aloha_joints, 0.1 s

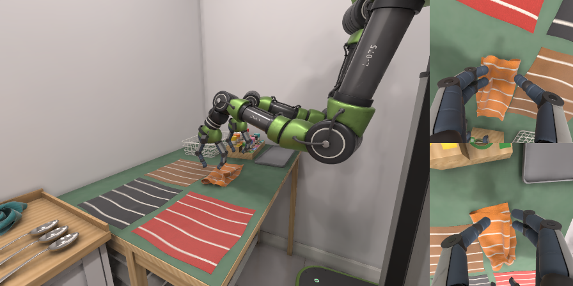R joints -14 4 107 -10 -75 -164, 526 -124 862, -5 0 -100, -100 4 5, 36, tips 0 -27 145, 12 25 146, -12 26 146. L joints -18 8 101 -16 -75 -156, 551 101 864, -4 0 -100, 99 13 -4, 44, tips 0 31 145, 12 -30 146, -12 -30 146. Torso joints 632. Base. Camera 209 728 1127, 45 -86 -25, -89 -45 -4
[-0.309, 0.148, 1.771, -0.281, -1.317, -2.715, 0.35, 0.000, 0.031, 0.145, 0.012, -0.030, 0.146, -0.012, -0.030, 0.146, -0.253, 0.069, 1.868, -0.180, -1.311, -2.863, 0.28, 0.000, -0.027, 0.145, 0.012, 0.025, 0.146, -0.012, 0.026, 0.146, 0.632, 0.000, 0.000, 0.000]

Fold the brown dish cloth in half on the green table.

[-0.306, 0.154, 1.759, -0.279, -1.313, -2.715, 0.35, 0.000, 0.031, 0.146, 0.012, -0.030, 0.146, -0.012, -0.030, 0.146, -0.252, 0.076, 1.855, -0.179, -1.308, -2.863, 0.29, 0.000, -0.027, 0.146, 0.012, 0.026, 0.146, -0.012, 0.026, 0.146, 0.632, 0.008, 0.002, 0.000]
